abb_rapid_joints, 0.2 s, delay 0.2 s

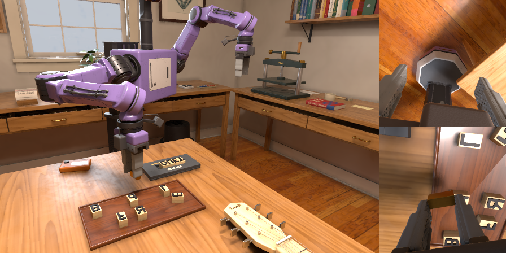R joints 128 100 53 99 48 110 -110, 395 -564 92, 1 -1 -100, 96 -27 1, 33. L joints 152 -1 29 78 14 -92 57, 519 70 320, 0 0 -100, 0 -100 0, 94. Torso joints 675. Base. Camera 829 -1079 444, -42 85 -31, 89 45 2
T_ROB_R: MoveAbsJ [127.7,100.2,52.7,98.6,47.7,110.2,-109.7], vmax, fine, tool0;
T_ROB_R: g_MoveTo 33.2;
T_ROB_L: MoveAbsJ [152.4,-0.5,29.4,78.4,14.4,-92.3,57.2], vmax, fine, tool0;
T_ROB_L: g_MoveTo 94.0;
Set_torso [674.6];
Set_base [0.0,0.0,0.0];

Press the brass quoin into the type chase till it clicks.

T_ROB_R: MoveAbsJ [126.7,101.5,50.0,121.6,46.6,110.2,-73.1], vmax, fine, tool0;
T_ROB_R: g_MoveTo 0.0;
T_ROB_L: MoveAbsJ [152.4,-0.5,29.4,78.5,14.4,-92.1,57.1], vmax, fine, tool0;
Set_base [-0.1,0.0,0.0];
